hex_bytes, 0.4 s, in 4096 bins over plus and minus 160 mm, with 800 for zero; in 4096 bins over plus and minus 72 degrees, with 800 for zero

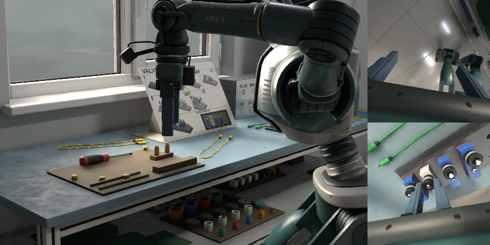R 426 368 2162, 6 99 -12, 88 0 47, 20. L -22 216 1020, 0 100 0, 8 0 100, 110. Base. Camera 475, 0 21 98, 100 -1 0

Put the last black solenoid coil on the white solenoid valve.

8137FA81380480A800FFF800800800800800800000800800800
